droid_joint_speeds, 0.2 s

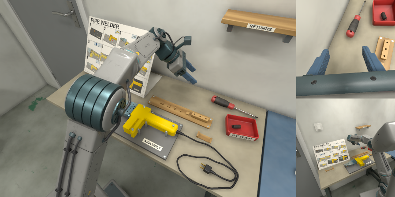R joints -5 29 18 75 -57 71 -88, 699 26 132, 44 -58 -69, -82 -57 -4, 65. Torso joints 254. Camera 192 -193 567, 49 46 -74, 67 -74 -3

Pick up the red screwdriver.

[0.33, 0.49, 0.29, -0.54, -0.24, 0.32, 0.54, 0.41, -0.001]
